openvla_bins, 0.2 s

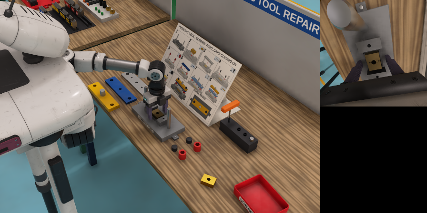R -12 28 1625, 1 75 66, 82 -38 42, 66. Base. Camera 1140, -1 -75 -66

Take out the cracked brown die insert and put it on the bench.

128 128 128 128 128 128 60 128 128 128
